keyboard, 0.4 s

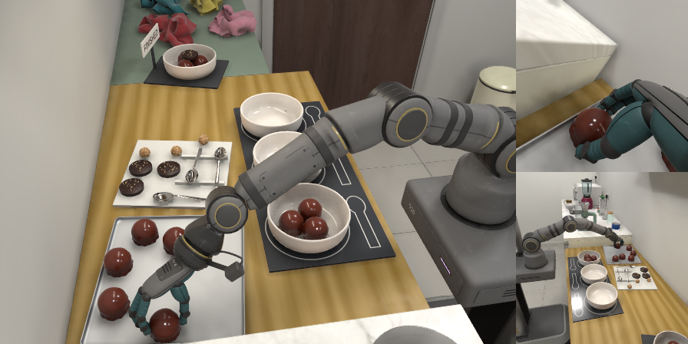R -155 670 421, -7 96 -28, -92 -17 -35, 46, tips 13 5 105, 18 64 106, 4 63 105. Base. Camera 697, 0 64 77, 100 0 0

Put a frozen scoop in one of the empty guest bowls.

> d4 r13 w9 e2 x18 thumb 0 7 0 index 0 -5 0 middle 0 -3 0
